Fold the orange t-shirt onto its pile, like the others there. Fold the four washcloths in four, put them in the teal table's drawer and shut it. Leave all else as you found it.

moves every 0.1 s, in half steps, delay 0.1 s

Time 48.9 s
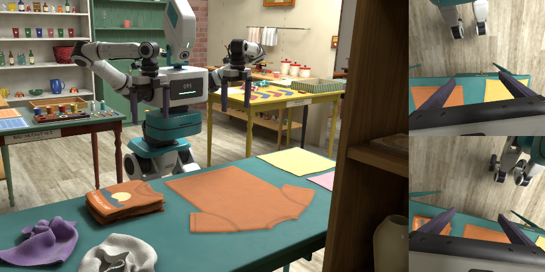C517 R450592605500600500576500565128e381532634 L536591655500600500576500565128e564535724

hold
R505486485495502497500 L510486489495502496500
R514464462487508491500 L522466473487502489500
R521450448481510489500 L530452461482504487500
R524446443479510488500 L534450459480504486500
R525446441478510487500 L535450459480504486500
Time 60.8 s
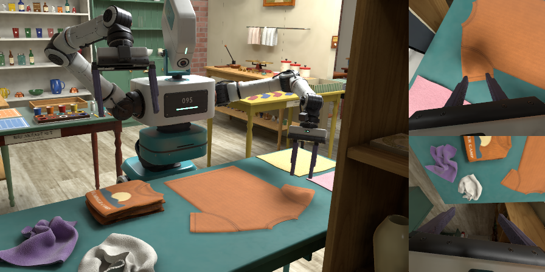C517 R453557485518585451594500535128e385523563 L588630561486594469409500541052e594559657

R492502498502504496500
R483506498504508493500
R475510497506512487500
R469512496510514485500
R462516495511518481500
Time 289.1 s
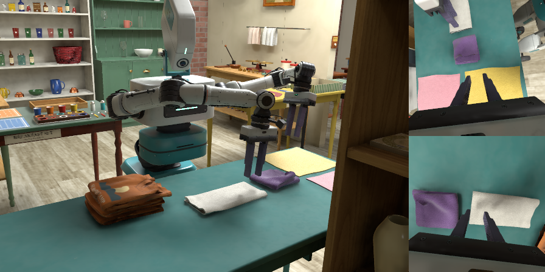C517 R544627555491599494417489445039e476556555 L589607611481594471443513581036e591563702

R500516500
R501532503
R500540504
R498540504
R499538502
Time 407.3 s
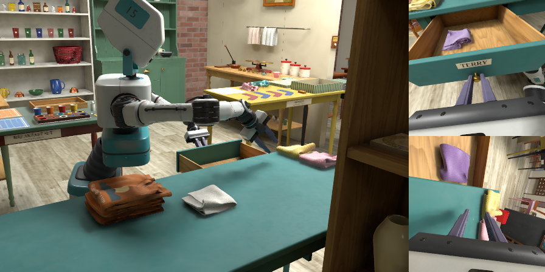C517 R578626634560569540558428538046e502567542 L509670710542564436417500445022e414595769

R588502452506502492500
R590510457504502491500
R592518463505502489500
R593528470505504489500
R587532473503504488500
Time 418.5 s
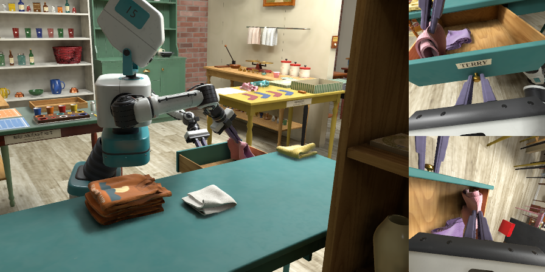C517 R545643703553577536564436543006e503568608 L509670710542564436417499445022e414596769

R469516481
R471518481
R470522483
R472524484
R475526483
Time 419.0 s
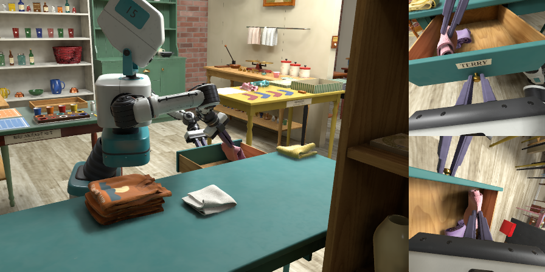C517 R536647698553577536564436543006e504567604 L509670710542564436417499445022e414596769

R477528484
R478528487500500500500
R478530489501500498500
R480532490502500496500
R482534491
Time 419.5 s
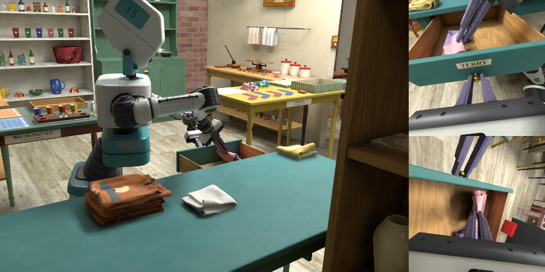C517 R530655694554576536563435542006e505570603 L509670710542564436417499445022e414596769

R484532492501500498500
R491522496501500498500
R496506498
hold
hold
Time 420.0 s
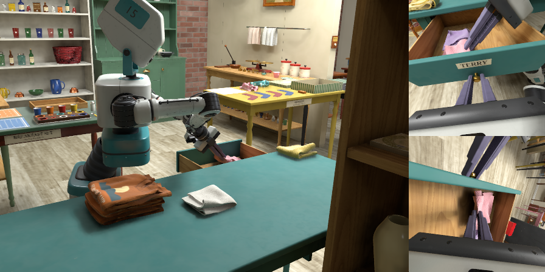C517 R527661692556574537562433541006e505574603 L509670710542564436417499445022e414596769

hold
R496510498501500498500
R494518495
R491522496501500498500
R494522495502500496500
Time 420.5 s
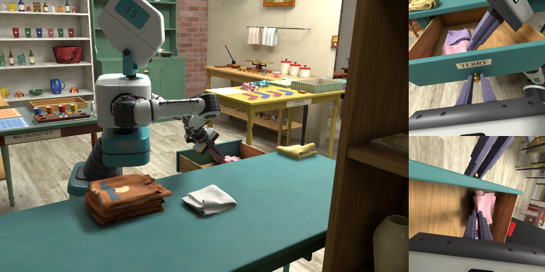C517 R526664691556574537561433541006e505576603 L509670710542564436417499445022e414596769

R493522496e499512502
R495520497504500497500e498510504
R498512499
hold
hold
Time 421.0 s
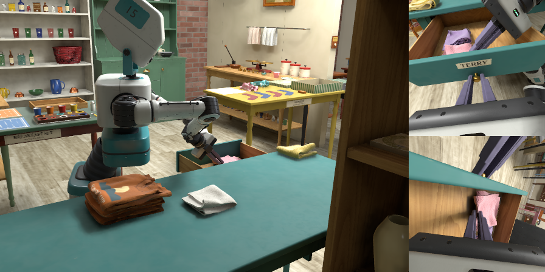C517 R525668690558572539560430540006e505579604 L509670710542564436417499445022e414595769

hold
R500500500500500500528
R501498498
R501494498
R498490499
R493490496
R487490494
R483486489
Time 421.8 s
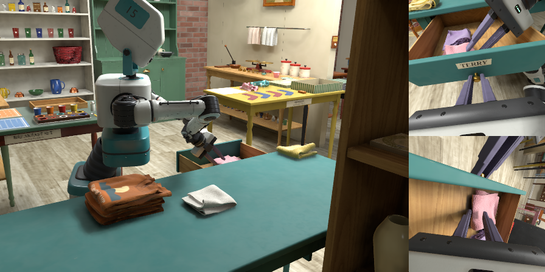C517 R524666690558572539560430540034e505578603 L509670710542564436417499445022e414595769

R478478485
R476468481496500503500
R477458480495500506500
R481442480495500506500
R491426478497500505500
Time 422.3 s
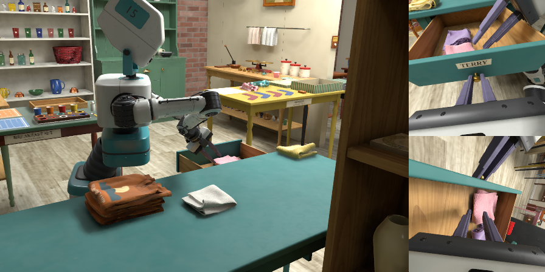C517 R518659685556574538561432541034e506572600 L509670710542564436417499445022e414595769

R505416476498500504500
R516418477e496436458
R513448486
hold
R502500501
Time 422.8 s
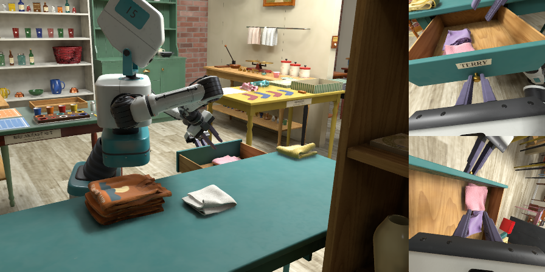C517 R519639680554575537563434542034e506557591 L509670710542564436417499445022e414596769

hold
R506496496500500500512
R530476479501500498500
R556454463503500495500
R571448455503500495500
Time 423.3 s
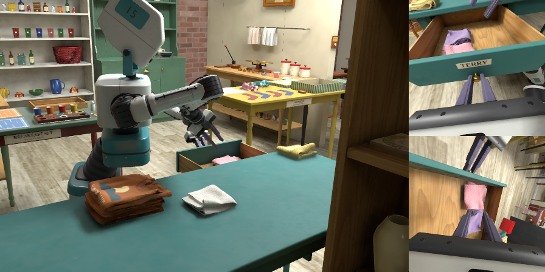C517 R522637678555575537562434542034e506556588 L509670710542564436417499445022e414596769

R574458454503500495500
R579472452504500495500
R580486450504500495500e496498436
R584492447505502494500
R586492446504502493500
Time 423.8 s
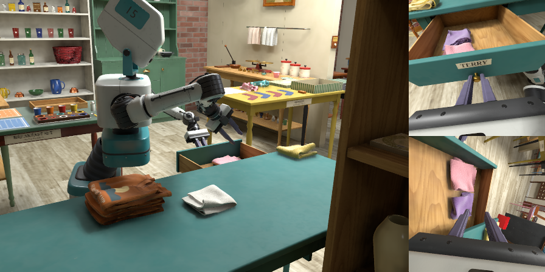C517 R543628666558571539559430539046e506553569 L509670710542564436417499445022e414596769

R586494446504502495500
R587494449505500494500
R587496454505500494500e494512466
R586498460504502493500e498510481
R586504469504502493500e503514495
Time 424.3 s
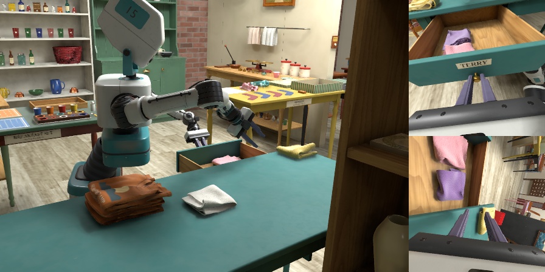C517 R567626652562566542556425536046e505556556 L509670710542564436417499445022e414596769

R587516476504502493500
R591528487504502491500
R587536496504500491500
R553526501504500493500
R517508502
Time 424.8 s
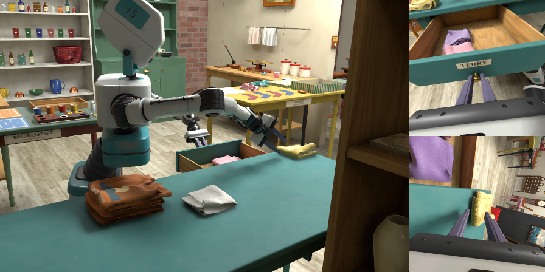C517 R591631647567560544551420532046e507564559 L509670710542564436417499445022e414596769

R501498503
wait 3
R499500502
hold
R499500502
hold
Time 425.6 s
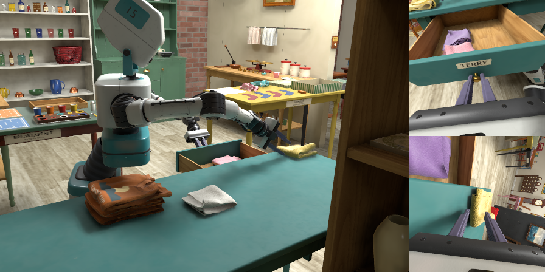C517 R593632648568559544549419531046e508566560 L509670710542564436417499445022e414596769

hold
R503508504
R506516505
R512514508
R516506508
R516502508
